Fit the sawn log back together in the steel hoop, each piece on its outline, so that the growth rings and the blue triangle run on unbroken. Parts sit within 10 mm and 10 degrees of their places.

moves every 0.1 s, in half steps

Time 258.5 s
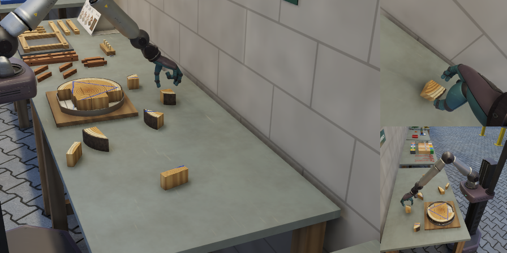C526 R476702770501600500592498539059t515510624i523584625m507584625r490540566l478539559e396585732

R502534500500498500500
R502542500t500505500i500495500m500495500
R500546498
R500542498t500505500i500495500m500495500
R500532498t500504500i500495500m500495500
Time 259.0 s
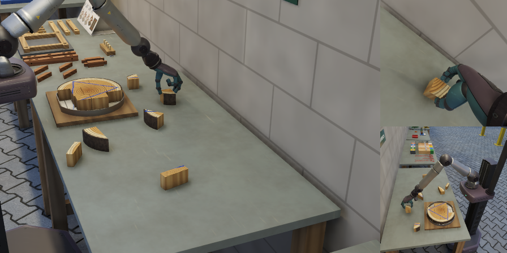C526 R477710770501600500592499540049t515515624i523579625m507579625r490540566l478539559e400591733

R498522498t500504500i500495500m500495500
R498512498t500504500i500495500m500495500
Rt500499500i500499500m500495500
Rt500505499i500498499m500498499r500500499
Rt501516497i500493499m499494498r500500497l501500498
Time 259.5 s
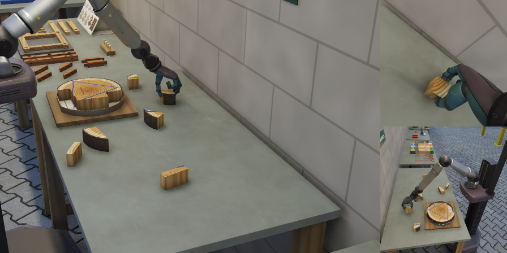C526 R477713770501600500592499539044t515516624i523575625m507575625r490540566l478539559e401593733

Rt502526495i499489498m499491497
Rt502526494i499488498m499489497r500500497l501500497
Rt502526494i499486498m500487497r500500497
Ri499486497r500500497l500500498
Rm500487496r500500497l500500498
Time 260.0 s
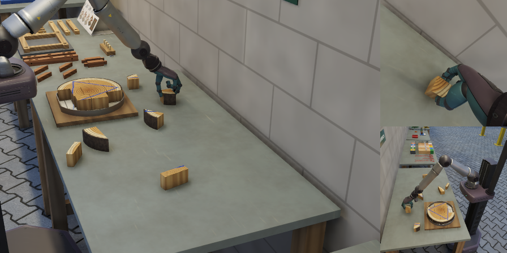C526 R477713770502600501592498539041t515518624i524574625m506574625r490540561l479540556e401593733

R498486498r500500497l500500498
R496470497
R487444494500490498500t502527493r500501497l500501498
R472428486500478500500
R449420475500456500500
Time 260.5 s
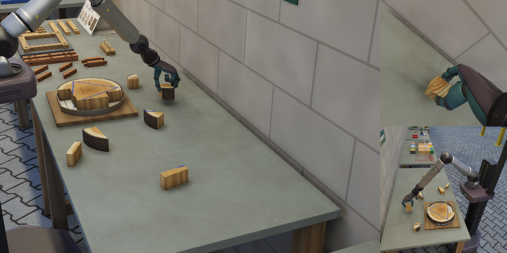C526 R474705769502600500589498545041t515518624i524574625m506574625r491541557l479541553e400587729

R426422466500436502500r499501499l500501498
R409430459502420500500
R399438456502410500500
R391450453502402498500r500501499e520522269
R386464450502396498500e515550284
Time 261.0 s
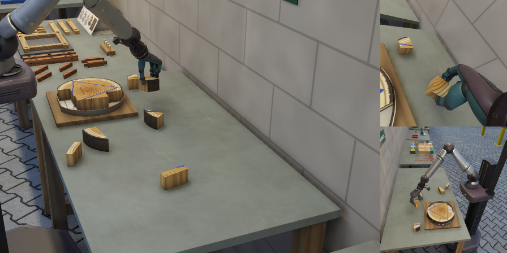C526 R456694761500600500552500585041t515518624i524574625m506574625r490542556l478541551e404580690

R380478449504390499500e512570308
R378486447504388501500e508580336
R382490448504392501500e504578369
R391492453504404501500
R408496461502420500500
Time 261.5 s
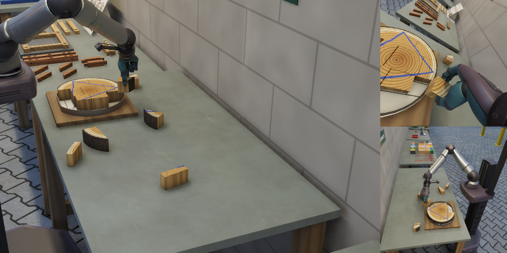C526 R433692752500600501485499599041t515518624i524574625m506574625r490542556l478541551e405593660

R433498471502440502500
R454498482502460502500
hold
hold
hold
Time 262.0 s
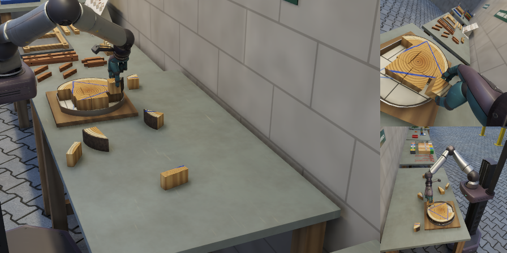C526 R426692749499600502463498593041t515518624i524574625m506574625r490542556l478541551e405598655

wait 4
R498500500
hold
hold
hold
R497508508
R494520511
R496530512
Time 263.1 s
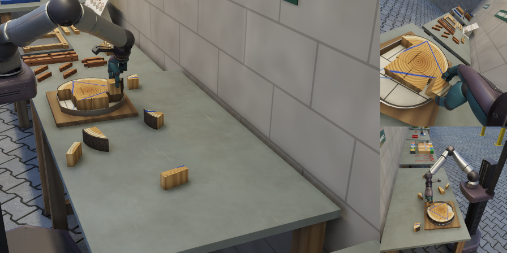C526 R426693749499600502463498593041t515518624i524574625m506574625r490542556l478541551e406598656

R495532507
R491528505
R485522504
R485516504502500500500
R488512500506500501500
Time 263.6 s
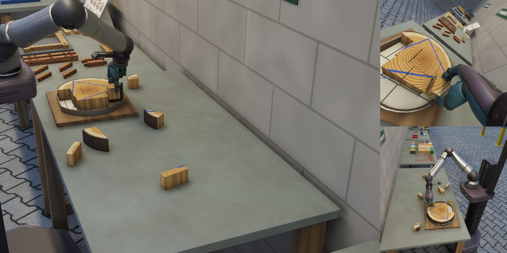C526 R424699751499600502463498593041t515518624i524574625m506574625r490542556l478541551e408601657

R495516495515500506500
R500520488525500509500
R505524480533500513500
R507524479537500513500
R505522480533500513500
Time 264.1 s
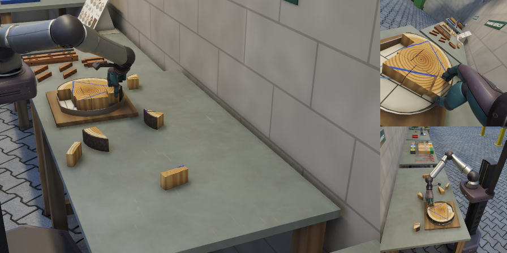C526 R424703749493598518464481591041t515518624i524574625m506574625r490542556l478541551e408616646

R504520486525500509500t502520496i499490498m500491498r500501500
R501516492t501507499i500497499m500497499r500501500
Rt500499500i500501500m500501500r500499500
R498504498t500497500i500503500m500503500r500499500
Rt500495500i500505500m500505500
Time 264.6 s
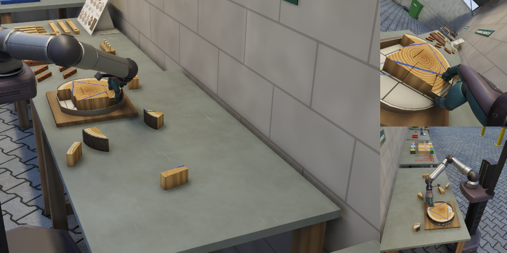C526 R425706748489595528465469588045t515515624i524576625m507576625r490542556l478541551e406626641

R498494500
R498490502
R495488509t500499500
R492490517
R489494519
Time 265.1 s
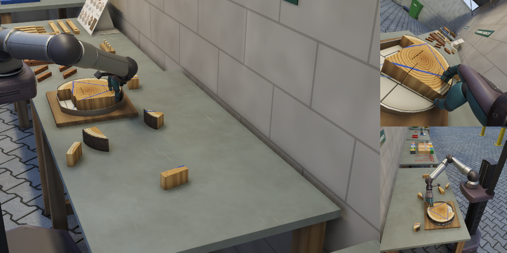C526 R425705749489595528465470588053t515512624i524580625m507580625r490542556l478541551e406625641

R490496515t500501500r500499502l500499502
R493498509r500499506l500498505
Rt500502500r500499506l500499504
hold
Rr500500502l501500502
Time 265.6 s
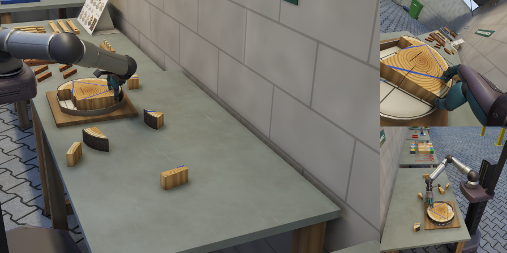C526 R424704751489595528465470588052t515513624i524580625m507580625r490541562l478540555e407625642

Rr500500502
Rr500500502
Rl500500502
R498496500498500500500r500500501
R498484502483500494500
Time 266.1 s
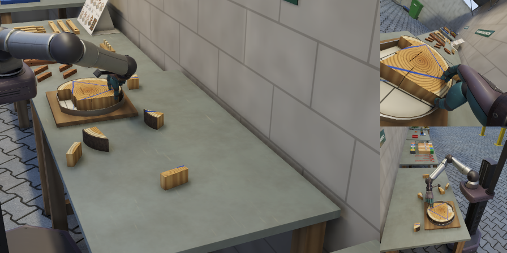C526 R424704751489595528465470589051t515513624i524580625m507580625r490541565l478540558e407625642

R495468505466500485500
R495460507454500482500r500500501l500499501
R493458509454500480500
R495468505468500485500
R497480504481500491500
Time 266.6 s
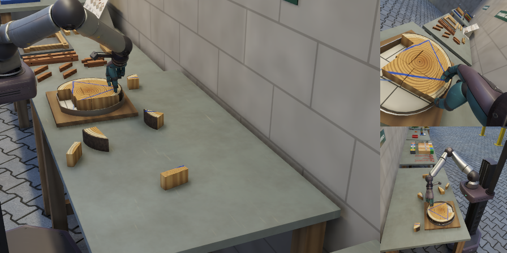C526 R423698751499600502463498593051t515513624i524580625m507580625r490540566l478539559e408601656

hold
hold
hold
hold
B499500500
B490501498
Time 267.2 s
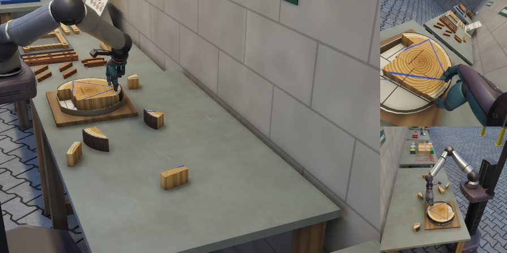C526 R424697751500600500463500593051t515513624i524580625m507580625r490540566l478539559e407598659

B475504494
B461507490
R490496497 B454508488
B455508489
B465506491
